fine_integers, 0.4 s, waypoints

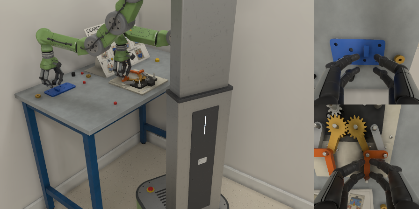R 420 157 42, 0 1 -100, -48 88 1, 8, tips 19 -10 146, 18 14 146, -18 13 146, -18 -13 146. L 479 531 46, 0 0 -100, -42 91 0, 32, tips 19 24 147, 18 -24 146, -18 -24 146, -18 24 147. Base. Camera -1185 742 776, 79 -39 -48, -45 -89 -1
41964,15698,4223,7781,-30430,-115,777,1855,-1014,14609,1842,1363,14611,-1842,1264,14599,-1842,-1252,14573,47866,53076,4590,-6814,30639,-65,3201,1877,2373,14652,1842,-2428,14644,-1842,-2416,14639,-1842,2425,14664,0,0,0

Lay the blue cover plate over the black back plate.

41947,15723,4346,7789,-30426,-112,1184,1855,-1167,14641,1842,1509,14631,-1842,1405,14622,-1842,-1412,14599,47810,52864,2430,-6862,30553,-763,1517,1878,1454,14652,1842,-1563,14645,-1842,-1659,14639,-1842,1551,14666,13,19,3
